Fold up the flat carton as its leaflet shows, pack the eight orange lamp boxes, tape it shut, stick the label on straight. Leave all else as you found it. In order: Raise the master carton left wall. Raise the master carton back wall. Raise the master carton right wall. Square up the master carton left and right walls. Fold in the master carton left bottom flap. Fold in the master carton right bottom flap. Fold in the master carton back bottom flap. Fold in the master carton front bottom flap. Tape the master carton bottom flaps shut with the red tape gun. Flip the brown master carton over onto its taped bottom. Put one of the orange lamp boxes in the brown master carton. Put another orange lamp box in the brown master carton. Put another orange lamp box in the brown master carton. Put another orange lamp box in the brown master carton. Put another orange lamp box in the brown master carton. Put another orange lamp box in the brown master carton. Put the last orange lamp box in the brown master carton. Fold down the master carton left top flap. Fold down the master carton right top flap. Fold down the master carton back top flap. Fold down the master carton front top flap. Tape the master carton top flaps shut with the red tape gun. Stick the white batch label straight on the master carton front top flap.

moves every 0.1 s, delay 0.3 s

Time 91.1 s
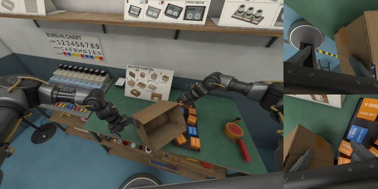C548 R566656364458590509588537529109e628571310 L482656316543589488588462529110e397567315 E495547

R488505516505500504500 L490505517502500502500
R482507525509499506500 L485508525503499503500
R478511531511499507500 L481512531504499503500
R476516534512500508500 L479516534505500503500
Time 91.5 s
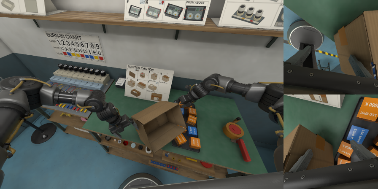C548 R566659365458590510588538529109e627573310 L482658317543589489588461529110e397569315 E495547

R476520535513500508500 L479520534506500503500e501503500
R478523532513500508500 L481523532506500504500
R480524528513499507500 L484524528505499504500
R484522522511499506500 L488523522505499503500
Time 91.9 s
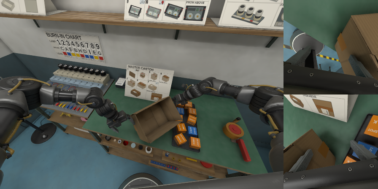C548 R559663377450584522585541534109e623579312 L475662328540591493589463527109e396569314 E495547

R488519517509500505500 L491519516504500502500
R496511511505500504500 L492512507
R503503507 L492503499
R510494507 L489495494
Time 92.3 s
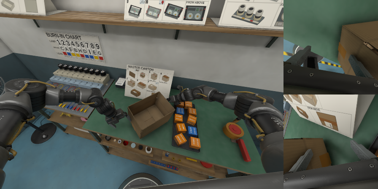C548 R551672388443574535580543541109e614590313 L468672339536593500591465525109e398572314 E495547

R511490506 L489490493
R508491504 L492491496
R503496502
hold
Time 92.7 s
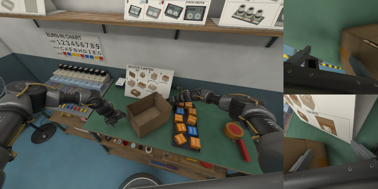C548 R552674392440571538579544543110e612593314 L465674340535594501591466524110e396573314 E495547

hold
hold
R510498496496507494495 L492495498504501503500
R523496490492514489484 L482487497508502506500
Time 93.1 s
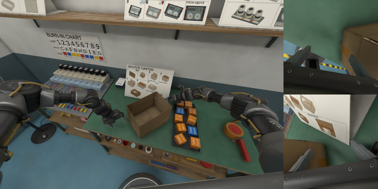C548 R554672394440571538579544543110e613591314 L463672339535594502591466524110e394571313 E495547

R540490482490517486500 L468476496511503508500
R550488473491518486483 L460469494510503508500e472469487
R548492461491518485500e534478481 L453465492510503509500e468464481
R535500448492518485489e527484483 L453464491509503509500e468466479
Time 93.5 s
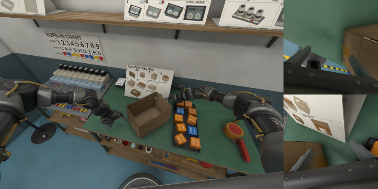C548 R558672392449577539585540533100e616589313 L459670338531595506593468521110e391569312 E495547

R514508442493519485500 L452464492509503509500e469468475
R498515442493520485500 L454466493509503509500
R491515453494520486500 L463473495509503509500
R494511468496518486500 L474482497508503509500
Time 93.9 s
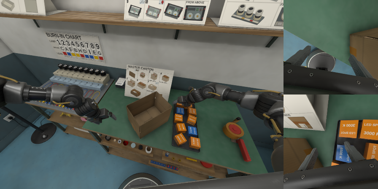C548 R576669378476589539597524506072e628580307 L442656336520596519597477513110e378556305 E495547

R497506484497511490500 L487491500
R499503495 L496497501501501503500
R501502499499501499500 L500500501500500501500
hold
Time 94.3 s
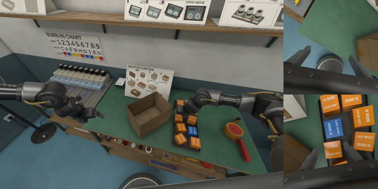C547 R575673359504594535598504478072e625583310 L427645334510595531599488506110e370547297 E495547

hold
hold
hold
R499500500 L499501500
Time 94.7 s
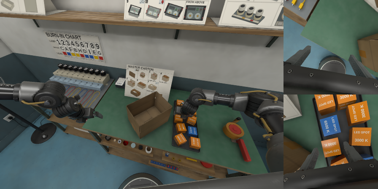C548 R575674357509594533597500475072e621584311 L425644334508594532599490505110e369546296 E495547

hold
hold
hold
E491500
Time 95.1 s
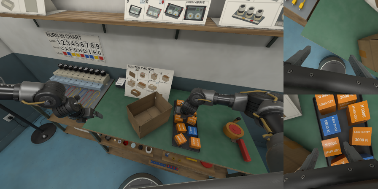C548 R575674357509594533597500475072e621584312 L426644334508594532599490505110e369546296 E495547

E468498
E438496
R500500500 E416495
E416495
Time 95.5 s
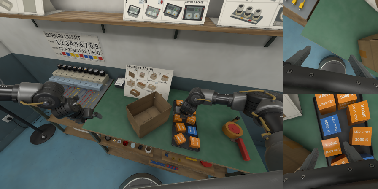C548 R572674358508594533597500476072e620584314 L423644332507594532599490507110e368546294 E494547

E438497
hold
hold
hold
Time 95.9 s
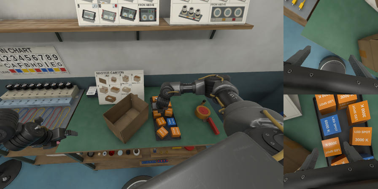C546 R527674374497594534600500509072e586584347 L395644302497594533592490538110e354547248 E475545

hold
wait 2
R500513500
R500526500
R501531500
